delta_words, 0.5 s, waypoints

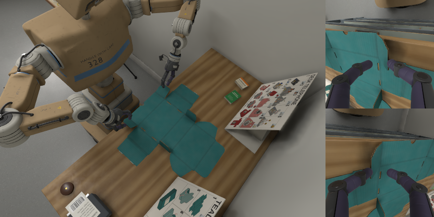R -104 842 365, 40 88 26, 55 -45 70, 25, tips 0 -21 146, 0 21 147. L 89 844 595, -19 88 -43, 59 45 67, 26, tips 0 21 146, 0 -21 147. Base. Camera 1755, 7 88 47, 100 -8 0

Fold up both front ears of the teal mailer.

R left 8 down 14 near 10 tipaway 0 close 1t500500500i500500500 L right 9 down 14 away 10 tipaway 0 open 1t500500500i500499500 B500500500
